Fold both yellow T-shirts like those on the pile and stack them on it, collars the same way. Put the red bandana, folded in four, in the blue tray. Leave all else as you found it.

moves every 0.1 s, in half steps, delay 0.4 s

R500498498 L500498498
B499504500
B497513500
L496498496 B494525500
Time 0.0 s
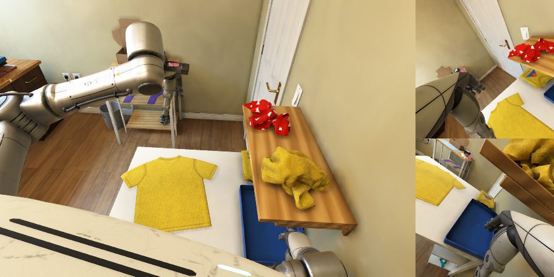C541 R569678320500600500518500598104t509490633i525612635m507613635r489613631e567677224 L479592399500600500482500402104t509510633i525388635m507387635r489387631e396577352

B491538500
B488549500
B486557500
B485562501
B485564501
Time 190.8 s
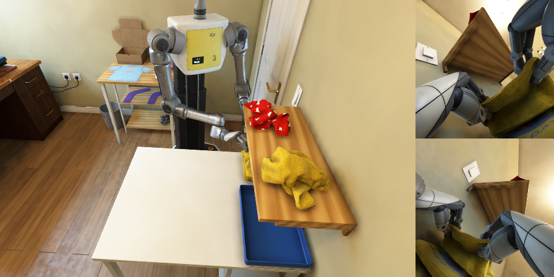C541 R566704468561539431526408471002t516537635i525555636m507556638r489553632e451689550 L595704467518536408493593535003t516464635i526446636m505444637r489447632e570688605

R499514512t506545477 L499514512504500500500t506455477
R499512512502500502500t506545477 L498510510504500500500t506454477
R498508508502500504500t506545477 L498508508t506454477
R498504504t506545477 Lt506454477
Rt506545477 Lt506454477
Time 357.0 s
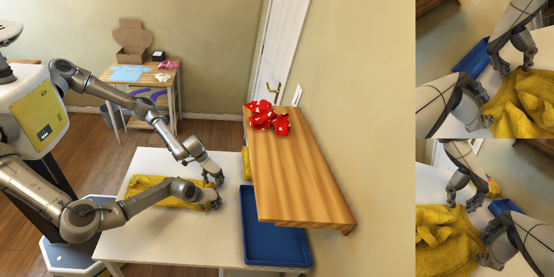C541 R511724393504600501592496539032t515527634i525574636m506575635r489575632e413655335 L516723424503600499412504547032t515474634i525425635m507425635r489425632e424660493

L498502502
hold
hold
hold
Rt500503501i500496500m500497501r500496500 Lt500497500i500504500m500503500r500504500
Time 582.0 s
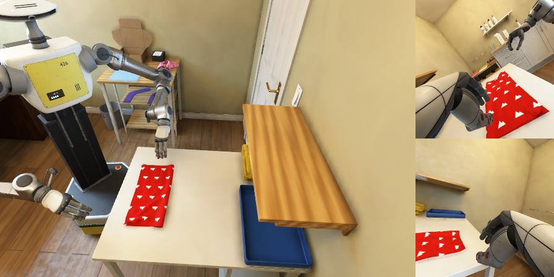C541 R387702373566575506559453435027t515529634i525572635m507572636r489573631e252666388 L450705455502591459496541591026t515470634i525429635m506428635r489428631e440662585

B503568440
B503564443
B502558447
B502551454
B501543462
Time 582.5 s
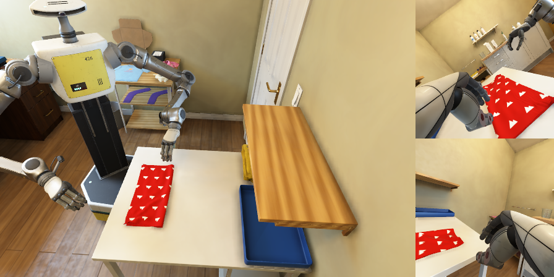C541 R380702382566575493545453424027t515529634i525572635m507572636r489573631e251666428 L458705450494591460514540590026t515470634i525429635m506428635r489428631e477662579

B501533471
B500522480
B500511490
hold
hold
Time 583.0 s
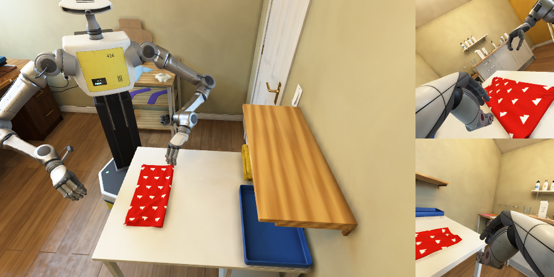C541 R376702394563575480529453417027t515529634i525572635m507572636r489573631e257666460 L466706445486591462532541586026t515470634i525429635m506428635r489428631e506662568

hold
hold
hold
R522498509502502504500t500498500i500502501m500502500r500502500 L499498488502500500500t499503500i500497500m500497500r500497500
R543498516504502508500t499495500i500506501m500505500r500506500 L495498472504500500500t499506500i500494500m500494500r500494500
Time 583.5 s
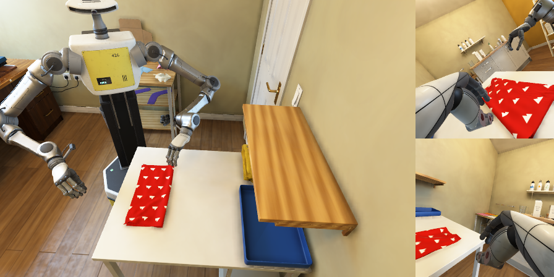C541 R375702396562575477526453416027t515529634i525572635m507572636r489573631e259666467 L466706443484591463535541585026t515470634i525429635m506428635r489428631e512662565

R561498521506504510500t499495500i500505500m500505500 L496498460508500500500
R571498525505504512500 L496500456510498500500
R579498530507504514500e569496437 L496498452510498498500
R583498532507504518500e581498436 L492498450510498498500
R585500532509506518500e593504442 L492498446512498499500
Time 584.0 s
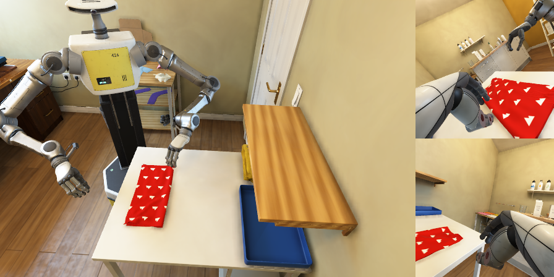C541 R377702397561576478526454415029t515528635i525573636m507573636r489574631e261665463 L466705442484592463535540585029t515472634i525427635m506427635r489426631e512662562

R585504532509506520500e600508450 L492500446512498501500
R583506530511506521500e606508455 L494500450512498501500
R577506527511506523500e608506461 L492504454514498501500
R571508525511506523500e606504469 L494504458514498499500
R565510521509506522500e601500477 L494504462514498499500
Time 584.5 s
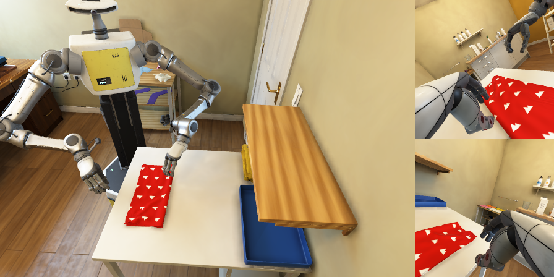C541 R399703404548585481528465411037t514524635i525577635m507577636r489578631e280666448 L464706427485595473534531589037t514476634i525423635m506422635r489422631e512660545

R555514517509508520500e593498482 L493506470514498499500
R545514514511508521500 L493508476514498499500
R534514510511506521500 L495510482512498499500
R524516505509506518500 L497510488512498501500
R516524501507504512500 L496518496510498498500
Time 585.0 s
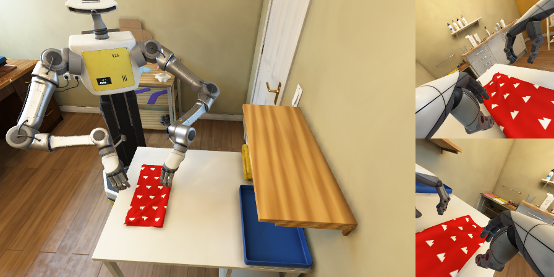C541 R417706410532594487528478407037t514524635i525577635m507577636r489578631e306668439 L463708416485598484532520592037t514476634i525423635m506422635r489422631e509655529

R512532501508504506500 L494528498508498496500
R508538500508502502500 L492538500506496496500
R504540500506502500500e512510509 L492540502506496498500
R500538500504502500500e508510506 L490540502504498498500
R500532500504502500500e508508506 L492532502504498498500
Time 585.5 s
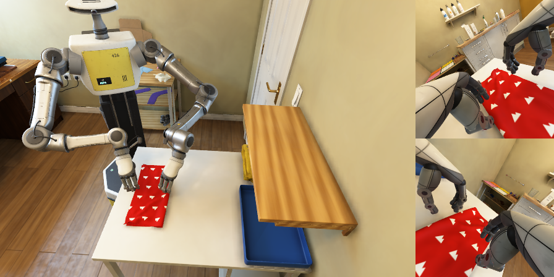C541 R426712412514599495525492404037t514524635i525577635m507577636r489578631e323667437 L462712411486599496531508595037t514476634i525423635m506422635r489422631e506653520

R498518500 L494518502
R498504502 L498504502
hold
hold
hold
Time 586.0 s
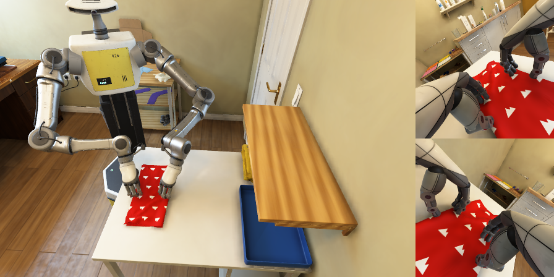C541 R428722412512599501523498403037t514524635i525577635m507577636r489578631e326670439 L461722411487599501529502596037t514476634i525423635m506422635r489422631e502657517

hold
R498498500
R496498500 L496498500
R496498500
hold
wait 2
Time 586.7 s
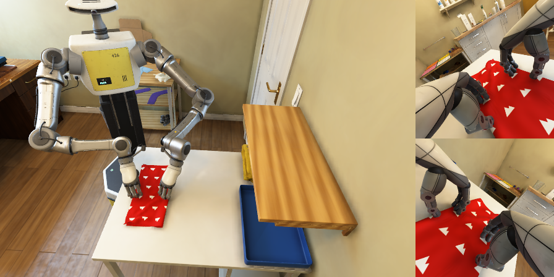C541 R428723412512599501523498403037t514524635i525577635m507577636r489578631e326670440 L461723411488599502528502596037t514476634i525423635m506422635r489422631e501658517

R500500500 L498500502
R500502500 L498504502
R500504502 L498508502
R498506502 L498508502
R498506502 L496508502
R500504502 L496508504
R500506502 L496510504
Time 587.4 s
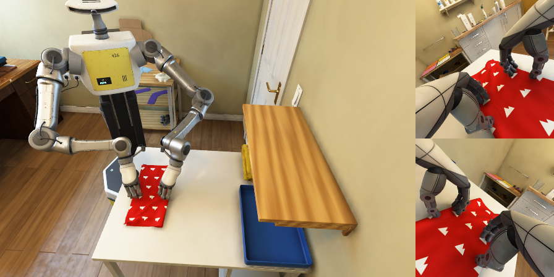C541 R428723412512599501523498403037t514524635i525577635m507577636r489578631e326670440 L460723411488599502528502596037t514476634i525423635m506422635r489422631e501658517

hold
Rm500501500
Lt500500501
Rt500499499
hold
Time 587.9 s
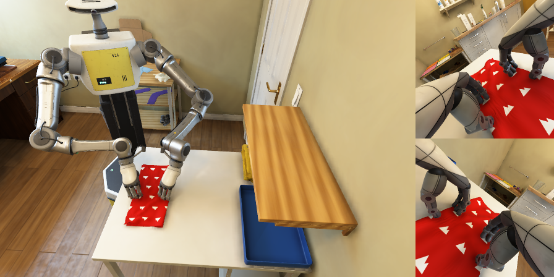C541 R428724412512599501523498403037t514524634i525577635m507577635r489578631e326671440 L460725411488599501528502596037t514476634i525423635m506423635r489422631e500659517

Lm501499501
Rt500503500i500496500m500497500r500497500 L498508504t501496500i500503500m500503500r500503500
Ri500495500m500496501r500496500 Lt501494500i500504500m500504500r500505500
Ri500495500r500496500 L498506502i500504500m500505500
Rt500503501i500495500m500496501r500496500 Lt501494500i500504500m500504500r500505500
R498506502t500503501i500495500m500495500r500496500 Lt501495500i500504500m500504500r500505500
R498506502t501504500i500495500m500495500r500496500 Lt501495500i500504500m500504500r500505500
Rt501505500i500495500m500495500r500496500 Lt501495500i500505500m500504500r500505500
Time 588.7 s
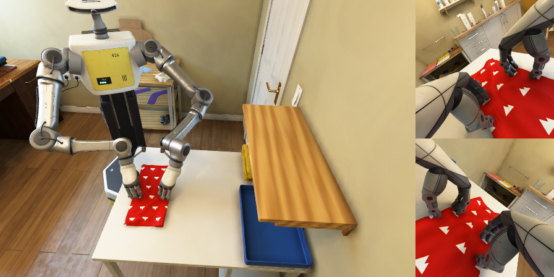C541 R428724412512599501523498403033t514525634i525574635m507575635r489576631e326671440 L460724411488599502528502596033t514474634i525425635m506425635r489425631e500658517

R498506500t501506500i500495500m500495500r500496500 Lt501495500i500505500m500504500r500505500
R498504500i500494500m500496500r500496500 Lt501495500i500505500m500504500r500505500
Rt501505500i500494500m500496500r500496500 Lt501495500i500505500m500504500r500505500
Rt501505500i500494500m500496500r500496500 L498508504t501495500i500505500m500504500r500505500
Rt501505500i500494500m500496501r500496500 Lt501494500i500505500m500504500r500505500
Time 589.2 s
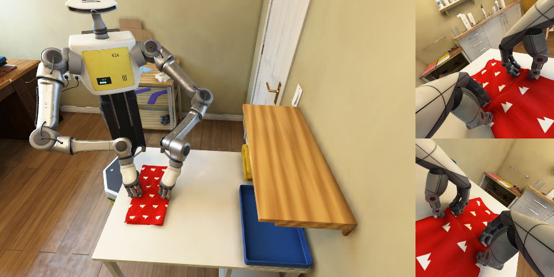C541 R428724412512599501523498403023t515529634i525567636m507569635r489570631e326671440 L460724411488599502528502596021t515468635i525431635m507431635r489432631e500658517

R498506502t501505500i500494500m500496501r500496500 Lt501494500i500506500m500505500r500505500
Rt501505500i500493499m500495500r500496500 Lt500498500i499506500m499500500r500505500
Rt501506500m499494500r500496500 Lt500499499i499506500r500505500
Rt501507500m499494500r500496500 L498508502i499507499r500505500
Rt501510497i498494498m499497499r500495500 Lt501489497i499506497m500503499r500501500
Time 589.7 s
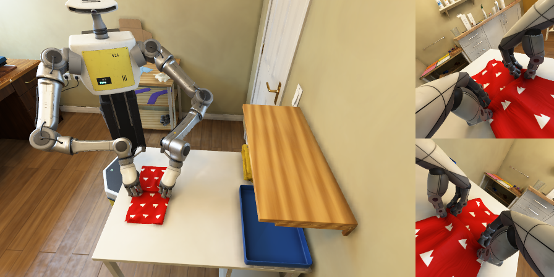C541 R428724412512599501523498403010t516535634i525559636m507563635r489564631e326671440 L460724411488599501528502596011t516463635i525438636m507434635r489439631e500659517

Rt503526490i495486494m500492496r500493500 Lt503474491i497513494m500507498
R496506502t505540480i493478489m499488493 L500508504t505460482i495519490m500511496
Rt506544477i493475487m499487493 Lt506458478i495521488m500512495
R498506500t506543477 Lt506459478i494523488r500501500
Rt506542477m500488494 Lt505461479m499512494
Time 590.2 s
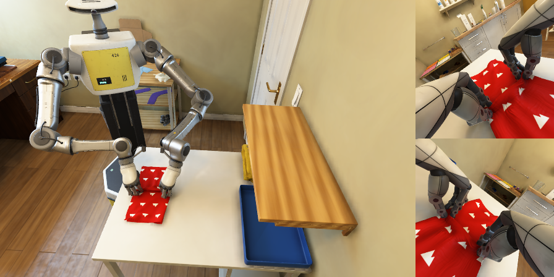C541 R428724412513599501523498403002t516538636i526554636m506558636r489558631e326671440 L460724411488599501528502596007t516463635i525445636m506435635r489446632e500659517

Rt506542477i492475487 Lt505462479
Rt506542478 Lt505462479
Rt506541478 L500510504t505462479
Rt506541478 Lt505462479
Rt506541478 Lt505462479
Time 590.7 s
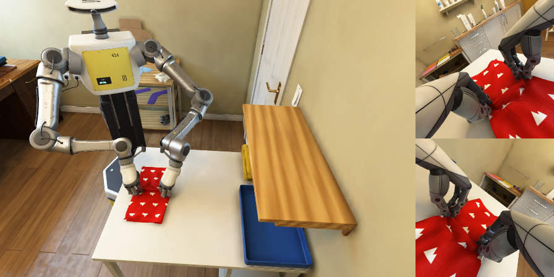C541 R428724412512599501523498403000t517541635i526554636m506557635r489552631e326671440 L460724411488599501528502596000t518456634i526442637m507436635r489446632e500659517

Rt506541478 Lt505462479
Rt506541478 Lt505462479
Rt506541478 Lt505462479
Rt506541478 Lt505462479
Rt506541478 Lt505462479
Rt506541478 Lt505462479
Rt506541478 Lt505462479
Rt506541478 Lt505462479
Rt506541478 Lt505462479
Rt506541478 Lt505462479
Rt506541478 Lt505462479
Rt506541478 Lt505462479
Rt506541478 Lt505462479
Rt506541478 Lt505462479
Rt506541478 Lt505462479
Rt506541478 Lt505462479
R498502502498500500500t506541478 L500506504500500500500t505462479
R498496502496502500500t506541478 L500500504498500500500t505462479
R498488502494502500500t506541478 L502490504496500502500t505462479
R498478504494500500500t506541478 L502480504494500502500t505462479
R498470504492500498500t506541478 L500472504492500502500t505462479
R498466504488500497500t506541478 L498466504490500502500t505462479
R496468504486500497500t506541478 L498466504488500503500t505462479
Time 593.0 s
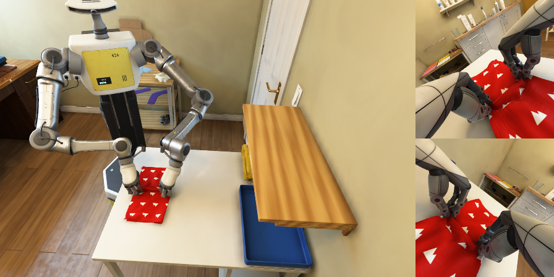C541 R428724412513599500523497403000t517541635i526554636m507557635r489552631e326671441 L460724411488599501528503596000t518456634i526442637m506437635r489446632e501659517

R498468504484498497500t506541478 L500468504486500503500t505462479
R498468504484498497500t506541478e498490492 L500468504486502503500t505462479
R498468504486498497500t506541478 L500466504486502503500t505463479
R498470504486498497500t506541478 L498470504486502503500t505463479
R498474504488498497500t506541478 L498472504486502503500t505463479
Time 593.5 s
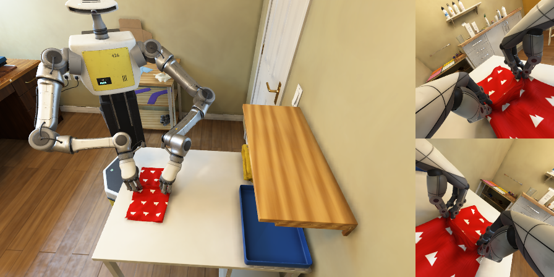C541 R428718412514599492522489403000t517541635i526554636m507557635r489552631e325671440 L460718411486599494528510595000t518455634i526441637m506438634r489446631e503659522

R498476504490498498500t506541478 L498476504488502503500t505463479
R498482502492498498500t506541478 L498482504492502504500t505463479
R498488502494500500500t506541478 L498486502t505463479
Rt506541478 L498492500498500500500t505463480
Rt506541478 Lt505463480
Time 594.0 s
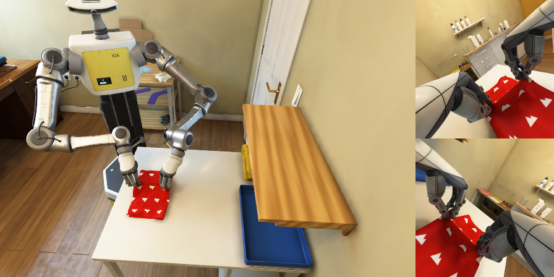C541 R428710412516596480523476406000t517541635i526554636m507557635r489552631e324669439 L460710411483597482529523593000t518455634i527441637m506438634r489446631e506660528

Rt506541478 L498500502t505463480
Rt506541478 Lt505463479i493527487r500501500
Rt506541478 Lt505463479m500510496
Rt506541478 Lt505463479
Rt506541478 Lt505463479i493528487
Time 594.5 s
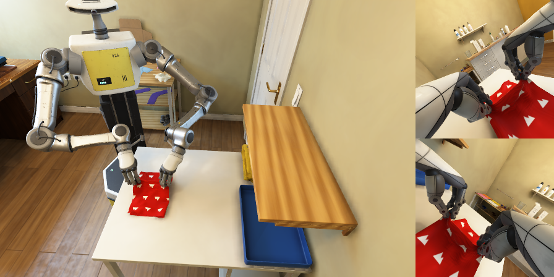C541 R428706412517595475524471407000t517541635i526554636m507557635r489552631e324669439 L460707411481595477529528591000t518454634i526441637m506438634r489446631e506660529

Rt506541478 Lt505463479
Rt506541478 Lt505463479
Rt506541478 Lt505463479
Rt506541478 Lt505463479
R498494502498498498500t506541478 L498494502498500500500t505463479m499510496
R498486502496498498500t506541478 L498486502496500500500t505463479
R498478502494498498500t506541478 L498478502494500502500t505463479
